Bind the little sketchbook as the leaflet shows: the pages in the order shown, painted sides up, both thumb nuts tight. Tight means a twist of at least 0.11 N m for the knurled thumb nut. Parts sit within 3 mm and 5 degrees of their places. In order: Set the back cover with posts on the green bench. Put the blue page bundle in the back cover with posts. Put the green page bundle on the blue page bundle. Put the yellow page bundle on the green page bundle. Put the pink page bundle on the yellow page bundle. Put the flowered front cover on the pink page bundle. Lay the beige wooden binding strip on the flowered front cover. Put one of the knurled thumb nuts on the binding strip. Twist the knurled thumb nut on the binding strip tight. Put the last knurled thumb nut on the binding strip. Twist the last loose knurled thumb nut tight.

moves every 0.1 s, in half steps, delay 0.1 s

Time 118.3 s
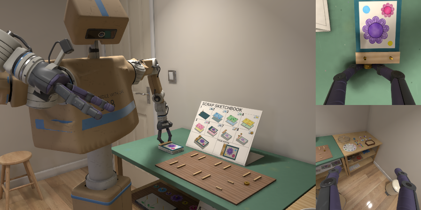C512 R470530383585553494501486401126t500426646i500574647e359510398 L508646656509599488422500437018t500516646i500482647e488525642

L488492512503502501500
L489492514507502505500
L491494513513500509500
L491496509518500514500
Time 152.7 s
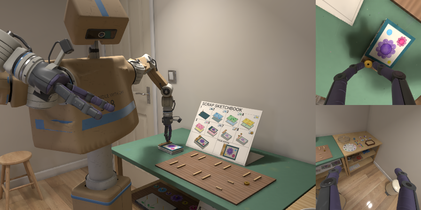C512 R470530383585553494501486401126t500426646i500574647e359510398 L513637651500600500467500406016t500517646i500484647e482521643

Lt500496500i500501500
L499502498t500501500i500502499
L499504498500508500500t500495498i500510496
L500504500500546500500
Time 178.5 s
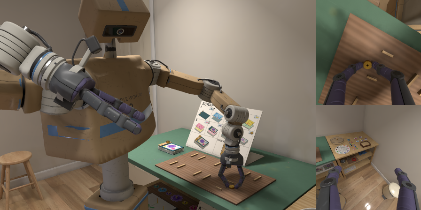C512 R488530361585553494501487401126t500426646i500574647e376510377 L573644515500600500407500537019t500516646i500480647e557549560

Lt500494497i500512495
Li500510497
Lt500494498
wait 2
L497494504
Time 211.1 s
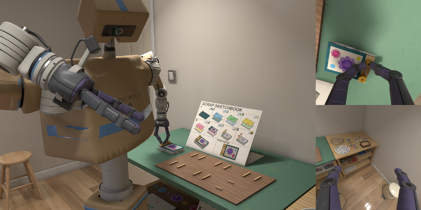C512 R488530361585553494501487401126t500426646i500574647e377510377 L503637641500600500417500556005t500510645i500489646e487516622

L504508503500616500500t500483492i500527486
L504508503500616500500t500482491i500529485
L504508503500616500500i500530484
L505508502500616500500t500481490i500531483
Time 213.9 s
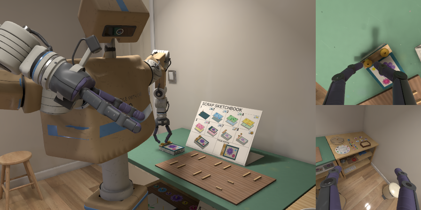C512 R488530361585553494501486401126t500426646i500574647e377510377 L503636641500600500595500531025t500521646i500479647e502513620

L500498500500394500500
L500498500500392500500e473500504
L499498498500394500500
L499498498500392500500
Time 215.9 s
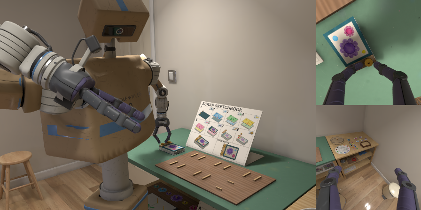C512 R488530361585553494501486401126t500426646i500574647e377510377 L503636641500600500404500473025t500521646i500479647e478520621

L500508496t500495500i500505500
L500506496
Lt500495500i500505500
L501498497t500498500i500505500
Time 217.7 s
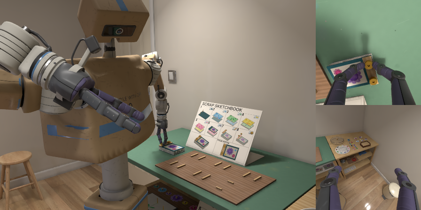C512 R488530361585553494501486401126t500426646i500574647e377510377 L503639641500600500463500593016t500517646i500484646e491516622

L502502499500568500500t500487495i500515495
L500504500500558500500t500486495i500517494
L500502500500556500500t500487495i500519492
L500502500502554499500t500487495i500521491
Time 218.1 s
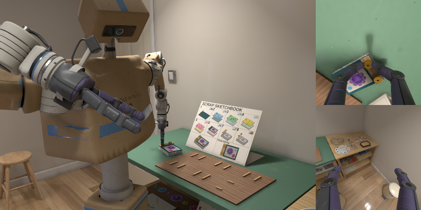C512 R488530361585553494501487401126t500426646i500574647e377510377 L503639641500600499516501599016t500516646i500483647e496516621

L500502500502554499500t500486494i500522490
L501500502502554499500t500485494i500524490
L501500502500552500500i500525489
L500500500500542500500t500484493i500526488
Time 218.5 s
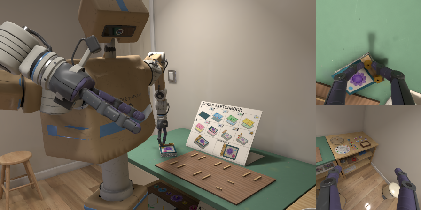C512 R488530361585553494501486401126t500426646i500574647e377510377 L503639641500600500551500586016t500515646i500483647e499515621

L500500500500528500500t500483492i500527487
L502500499502520499500t500482492i500528486
L502500499502518499500i500529486
L500500500500518500500t500481491i500531485
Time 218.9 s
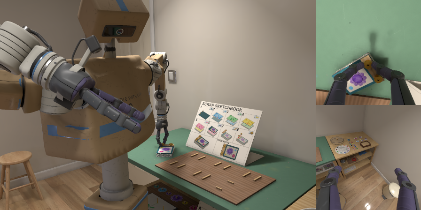C512 R488530361585553494501486401126t500426646i500574647e377510377 L503639641500600500564500577016t500515646i500483647e501515621

L500500500500518500500t500480491i500532484
L500500500500518500500t500479490i500533483
L500500500502518499500t500478490i500534482
L500500500502520499500
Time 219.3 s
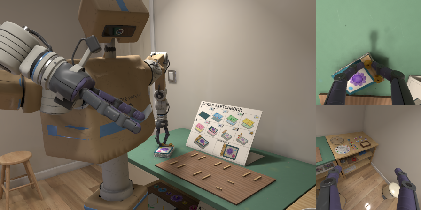C512 R488530361585553494501486401126t500426646i500574647e377510377 L503639641500600500574500567016t500515646i500483647e502515620

L500500500500518500500t500477489i500536480
L500500500500518500500
L500500500502522499500t500475487i500538478
L500500500502534499500
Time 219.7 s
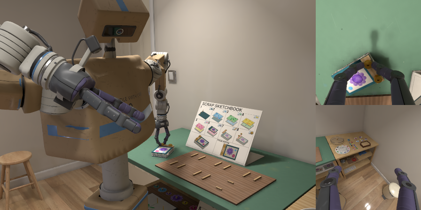C512 R488530361585553494501486401126t500426646i500574647e377510377 L503639641500600500581500558016t500515646i500483647e503515620

L502500499500546500500t500474486i500540476
L502500499500552500500
L501500502502554499500t500473485i500542474e504504500
L501500502502554499500
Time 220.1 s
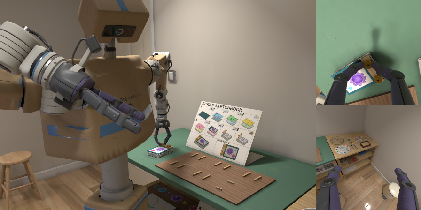C512 R488530361585553494501487401126t500426646i500574647e377510377 L503639641499600500595501530015t500515646i500483647e505516620

L500500500499554498500t500472484i500543472
L500500500499554498500t500471484i500544471
L502500499499554498500t500470483i500545469
L502500499502552499500
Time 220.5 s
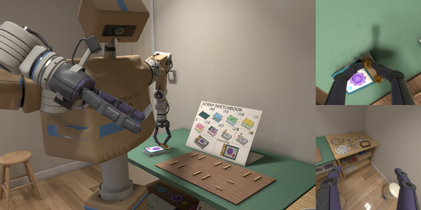C512 R488530361585553494501486401126t500426646i500574647e377510377 L503639641499600500600501491015t500515645i500483647e506516620

L502500499501554497500t500469482i500547467
L502500499499554498500
L502500499499554498500
L502500499499554498500
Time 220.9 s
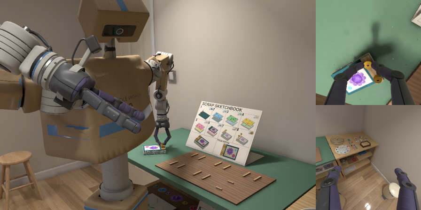C512 R488530361585553494501486401126t500426646i500574647e377510377 L503639641500600500587501451015t500515645i500483647e508516619

L502500499499554498500
L502500499499554498500
L502500499499552498500
L502500499499540498500
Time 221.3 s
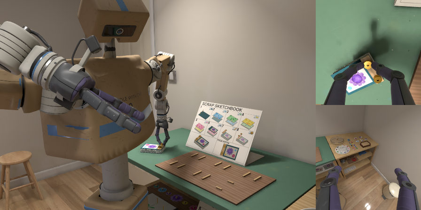C512 R488530361585553494501487401126t500426646i500574647e377510377 L503639641500600500563501422015t500515645i500483647e510517619

L502500499499528498500
L502500499500520500500
L502500499498518501500
L502500499497518499500
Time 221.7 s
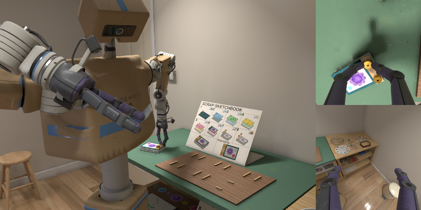C512 R488530361585553494501487401126t500426646i500574647e377510377 L503639641499600501549501413015t500515645i500483647e510517619

L502500499499518498500
L502500499499518498500
L502500499499518498500
L501500497497520499500
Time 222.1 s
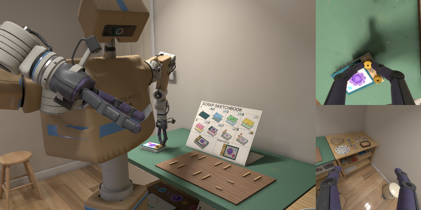C512 R488530361585553494501487401126t500426646i500574647e377510377 L503639641500600501539501408015t500515645i500483647e511517618

L501500497497520499500
L502500499500518500500
L502500499500518500500
L502500499497518499500
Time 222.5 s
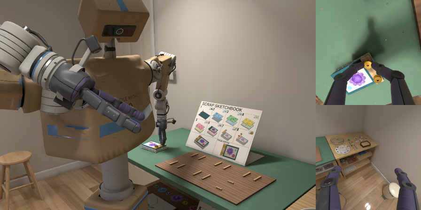C512 R488530361585553494501487401126t500426646i500574647e377510377 L503639641500600501527501404015t500515645i500483647e511517618

L502500499497518499500
L502500499499518498500
L501500497500518500500
L501500497498518501500
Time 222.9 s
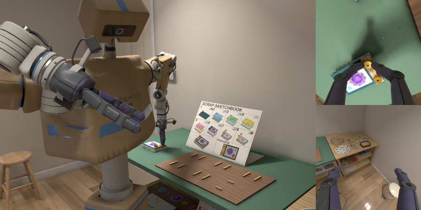C512 R488530361585553494501486401126t500426646i500574647e377510377 L503639641500600501513501401015t500515645i500483647e512517618

L502500499497518499500
L502500499497512499500
hold
hold
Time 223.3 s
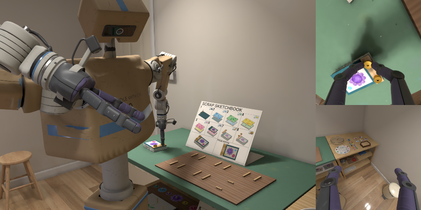C512 R488530361585553494501487401126t500426646i500574647e377510377 L503639641500600500505500400016t500515646i500483647e512517618

hold
Lt500476488i500539477
Lt500491497i500515495
Lt500501500i500499500
Lt500503500i500497500
L500498500t500503500i500497500
L500498500
hold
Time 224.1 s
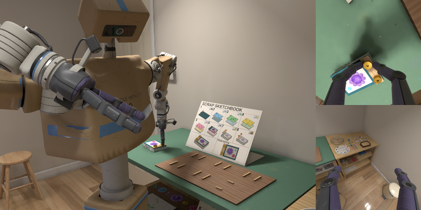C512 R488530361585553494501486401126t500426646i500574647e377510377 L503639641500600500505500400022t500518646i500479647e512518618

Lt500501500
Lt500502500
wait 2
L499484498t500501500
L499474498500494500500
L499478498500460500500
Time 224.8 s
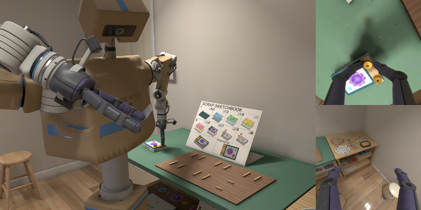C512 R488530361585553494501486401126t500426646i500574647e377510377 L503637641500600500505500400025t500521646i500479647e511515618

L500492500500422500500
L500498500500400500500
L500498500500398500500
L499496498500396500500
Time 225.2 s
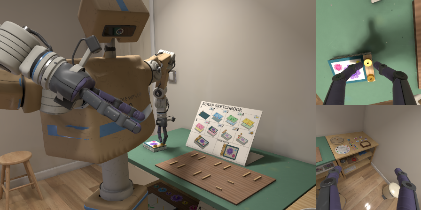C512 R488530361585553494501486401126t500426646i500574647e377510377 L503636641500600500549500413025t500521646i500479647e510514618

L499496498500396500500
L499498498501398502500
L499498498501396502500
L500498500500398500500
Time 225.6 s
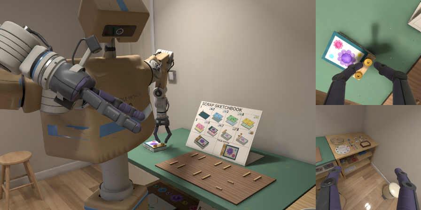C512 R488530361585553494501486401126t500426646i500574647e377510377 L503636641500600500595500470025t500521646i500479647e508513619

L500498500502398499500
L500498500500398500500e478496504
L499498498500396500500
L501498497500398500500
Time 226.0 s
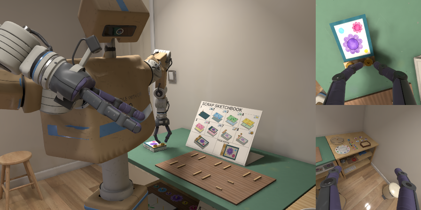C512 R488530361585553494501486401126t500426646i500574647e377510377 L503636641500600500586500551025t500521646i500479647e503513620

L500496500501404502500
L500496500500438500500
L500498500500476500500
hold
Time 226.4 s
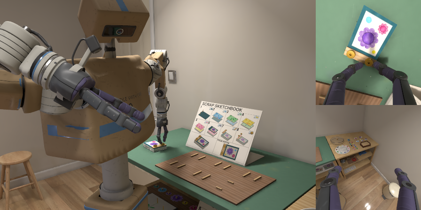C512 R488530361585553494501486401126t500426646i500574647e377510377 L503636641500600500546500589025t500521646i500479647e501512620

hold
L500504500
L500510500t500496500i500506499
L500508500
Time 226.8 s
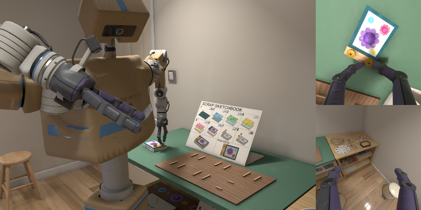C512 R488530361585553494501486401126t500426646i500574647e377510377 L503636641500600500546500589025t500521646i500479647e501513620

Lt500496500i500506499
Lt500496500i500505500
Lt500495498i500508497
hold
L500500500t500494498i500509497
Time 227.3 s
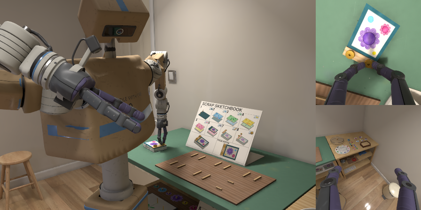C512 R488530361585553494501486401126t500426646i500574647e377510377 L503637641500600500546500589013t500516645i500486646e502514620

L500506500i500507498
L500510500500504500500
L500510500500522500500
L500510500500540500500
L500510500500552500500
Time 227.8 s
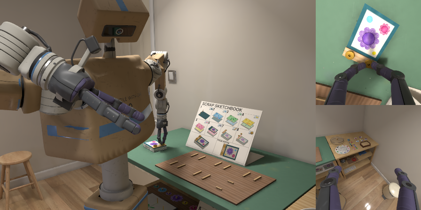C512 R488530361585553494501487401126t500426646i500574647e377510377 L503638641500600500554500584011t500515645i500487645e503515620

L500510500500554500500
L502510499498554501500
L502510499498554501500
L502510499500556500500
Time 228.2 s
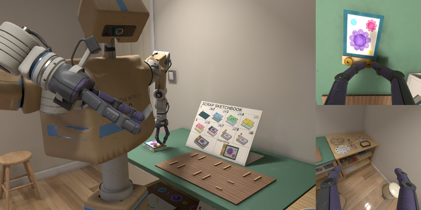C512 R488530361585553494501487401126t500426646i500574647e377510377 L503638641500600500581500558011t500515645i500487645e505515620

L500510500500556500500e506508499
L502510499500554500500
L502510499498554501500
L502510499498554501500
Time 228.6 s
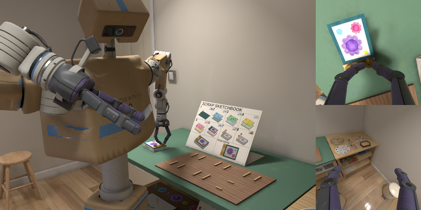C512 R488530361585553494501487401126t500426646i500574647e377510377 L503638641500600501597500523011t500515645i500487645e506515619

L502510499498554501500
L502510499500556500500
L500510500500554500500
L503512501500554500500
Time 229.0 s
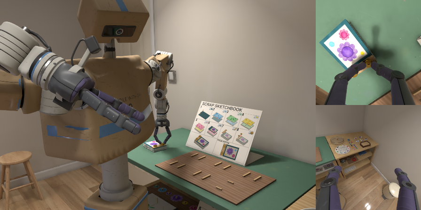C512 R488530361585553494501487401126t500426646i500574647e377510377 L503638641500600501599500485010t500513645i500487645e508515619

L502512499498554501500
L502512499498556501500t500497499i500507498
L504512498498554501500t500497499i500508498
L503514496498554501500t500496499i500509498
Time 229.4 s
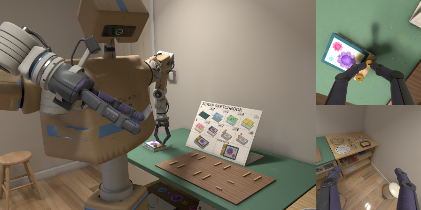C512 R488530361585553494501487401126t500426646i500574647e377510377 L503637641500600501586500449007t500512644i500489644e510516619

L503512496498554501500
L503512496498556501500t500494498i500511496
L502514495497552499500
L502514495497540499500t500493498i500513495
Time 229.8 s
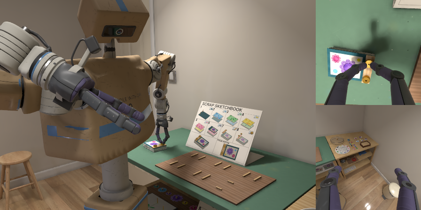C512 R488530361585553494501487401126t500426646i500574647e377510377 L503637642500600501561501420006t500512644i500489644e511516618

L500514496498528501500t500492497i500514494
L500514496498522501500t500491497i500516494
L500514496498520501500
L500514496498518501500t500490496i500518492
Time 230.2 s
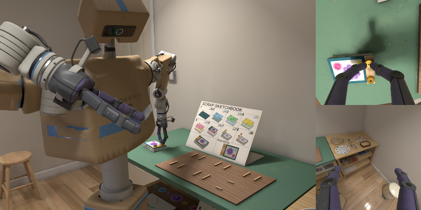C512 R488530361585553494501487401126t500426646i500574647e377510377 L503637642500600501546500411006t500512644i500489644e511516618

L500514496498520501500t500489495i500519491
L500514496500520500500t500488495i500520491
L500514496500520500500t500487495i500521490
L500514496498520501500t500486494i500523489
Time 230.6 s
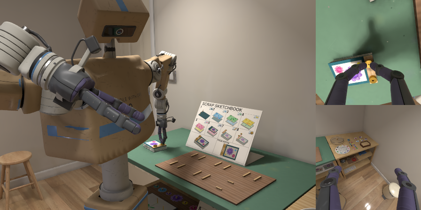C512 R488530361585553494501487401126t500426646i500574647e377510377 L503637642500600501534501406006t500511644i500489644e512516618

L501500502500500500500
Lt500485493i500525487
hold
L500502500500500500500t500483491i500526485
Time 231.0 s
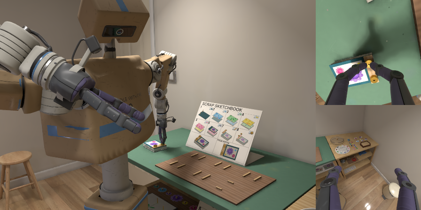C512 R488530361585553494501486401126t500426646i500574647e377510377 L503637642501600501532501405005t500512644i500490645e512516618

Lt500482491i500527484
Li500528483
L500506500t500481490i500529483
L500510500t500480489i500530481
L500512500500514500500t500479489i500531481
L500512500500532500500i500532480
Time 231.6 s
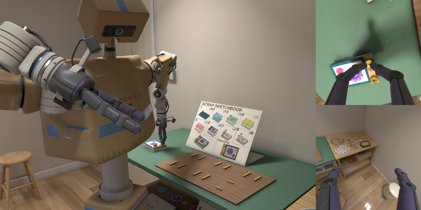C512 R488530361585553494501487401126t500426646i500574647e377510377 L503637642501600501528501404005t500512644i500490645e512517618

L500512500500532500500t500478488i500533479
Lt500477487i500534478
Li500535477
Lt500476486i500536476
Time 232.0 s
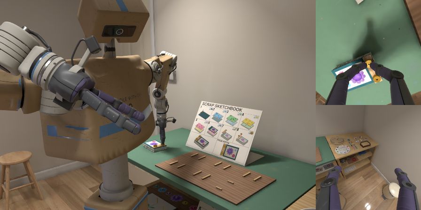C512 R488530361585553494501487401126t500426646i500574647e377510377 L503637642501600501516501401005t500511644i500490645e512517618

Lt500475486i500537475
L500508500t500474485i500538474
L500504500t500474484i500538473
Lt500478488i500533479
Lt500492496i500515492
Lt500505501i500496500
Lt500509502i500490502
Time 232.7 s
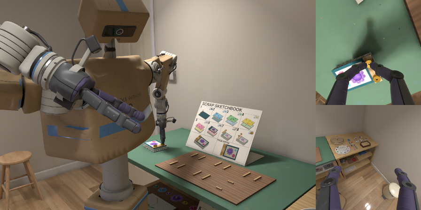C512 R488530361585553494501487401126t500426646i500574647e377510377 L503637642501600501516501401005t500512644i500490645e512516618

Lt500510502i500488502
L499502498t500511503i500491502
Lt500512503i500497500
Lt500512504
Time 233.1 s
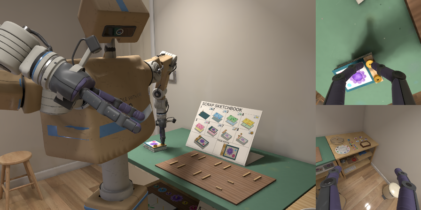C512 R488530361585553494501486401126t500426646i500574647e377510377 L503637642501600501515501401020t500516644i500479647e512516618

Lt500511503i500501500
Lt500499500
Lt500495499
Lt500494499
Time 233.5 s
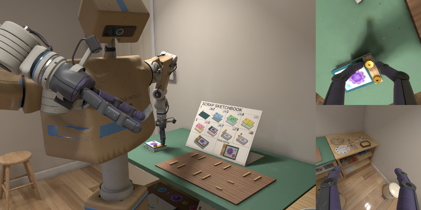C512 R488530361585553494501486401126t500426646i500574647e377510377 L503638642501600501515501401029t500525647i500480646e512517618

hold
hold
hold
L498498501
hold
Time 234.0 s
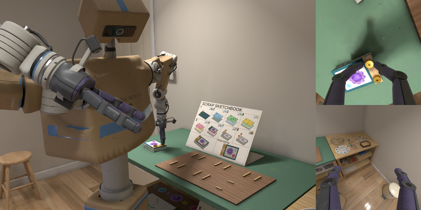C512 R488530361585553494501486401126t500426646i500574647e377510377 L503638642501600501515501401024t500521646i500480646e512517618

hold
L498490501
L499482498i500499500
L498470496
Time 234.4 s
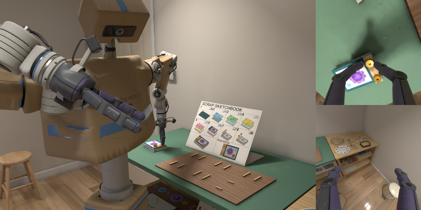C512 R488530361585553494501486401126t500426646i500574647e377510377 L503636642501600501515501401024t500521646i500480646e512515618

L499464494503500501500t500502500i500498500
L499458489506500499500
L497460484508500498500t500505500i500496500
L496462478511500499500
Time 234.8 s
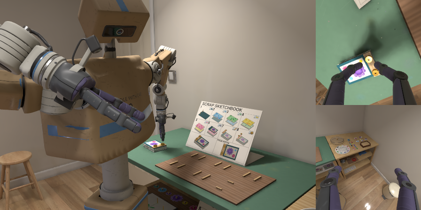C512 R488530361585553494501486401126t500426646i500574647e377510377 L503630641501600504515504401028t500522646i500478647e511509617

L497468475513500498500t500505500i500495500
L496470473513500498500
L494472474513500498500t500505500i500495500
L496470473513500498500t500503500
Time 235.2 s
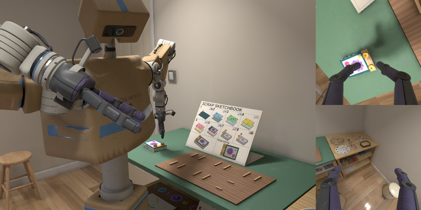C512 R488530361585553493501486401126t500426646i500574647e377510377 L502623636502599513515513402038t500528646i500473647e510501614

L496470473513500498500t500505500i500495500e488470490
L497470475514500497500i500496500
L497472475514500497500t500505500i500495500
L494472474513500498500i500496500
